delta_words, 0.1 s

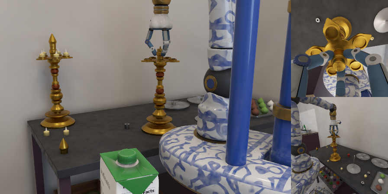R 59 118 1231, -1 100 0, 98 0 -20, 25, tips 0 -20 146, 19 6 146, -16 13 145. Base. Camera 443, 0 24 97, 100 0 0

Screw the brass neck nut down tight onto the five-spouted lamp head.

R right 1 up 1 near 2 cw 14 close 15t500509496i480504493m508486494 B500500500
